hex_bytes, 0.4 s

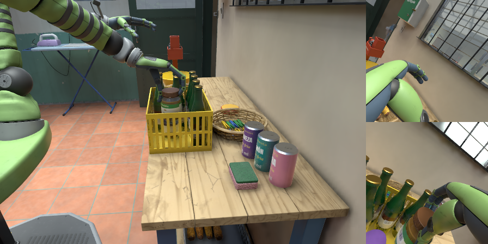R -55 274 788, 33 94 -4, 94 -33 -8, 65, tips 15 1 146, 23 81 144, 5 81 144. L -157 88 1038, 88 35 -32, -40 15 -91, 118, tips 15 27 141, 23 -110 144, 6 -110 144. Camera 485, -1 44 90, 100 2 0

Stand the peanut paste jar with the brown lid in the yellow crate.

8056D8B3B800800800928800800800800800800800800800800800800800800800000800800800800800800800800800
